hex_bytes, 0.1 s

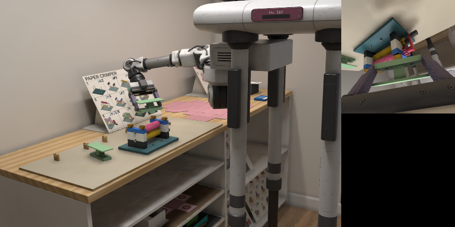R -113 372 1698, 33 71 -62, 88 0 47, 99. Base. Camera 1381, -1 23 97, 100 4 0

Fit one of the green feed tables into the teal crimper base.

7FD6E0813716803716304800800800
